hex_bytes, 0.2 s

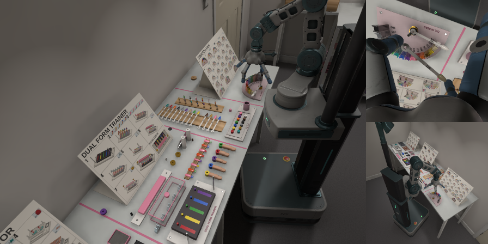R 328 810 1227, -1 100 0, -81 -1 -58, 132, tips 0 -74 158, 122 0 140, 0 76 157, -120 0 141. Base. Camera 1721, -7 68 73, 99 10 0

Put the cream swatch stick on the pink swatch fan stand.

89A7AC81681181673133A8008008007EF800811800800800800800800800800800
